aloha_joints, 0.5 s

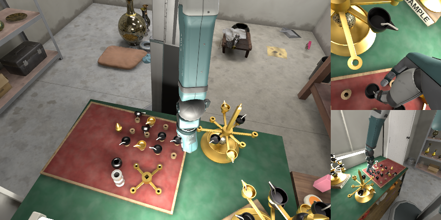R joints -26 93 67 21 -18, 467 206 82, -43 -43 -79, 56 56 -61, 5, tips 15 33 124, 16 61 126, 6 43 74. Torso joints 970. Base. Camera 844 251 700, -61 -19 -77, -33 94 3
[-0.460, 1.628, 1.161, 0.360, -0.322, 0.05, 0.015, 0.033, 0.124, 0.016, 0.061, 0.126, 0.006, 0.043, 0.074, 0.970, 0.000, 0.000, 0.000]

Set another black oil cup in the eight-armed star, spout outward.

[-0.459, 1.659, 1.130, 0.351, -0.318, 0.05, 0.015, 0.033, 0.124, 0.016, 0.062, 0.126, 0.006, 0.043, 0.074, 0.970, 0.000, 0.000, 0.000]
